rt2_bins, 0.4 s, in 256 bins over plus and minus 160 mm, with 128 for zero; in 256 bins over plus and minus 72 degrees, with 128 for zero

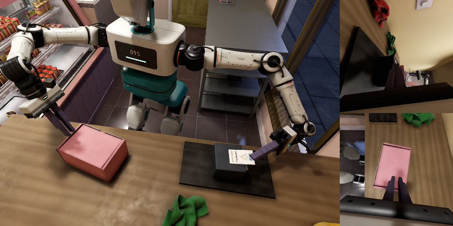R 535 -70 173, 2 38 -93, 100 4 4, 12. L 309 586 97, 77 -63 -11, 8 -7 99, 0. Base. Camera 811 452 767, -63 -27 -73, -40 91 1

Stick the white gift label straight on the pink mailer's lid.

0 128 128 128 128 128 128 231 128 130 162 128 128 128 255 128 128 128
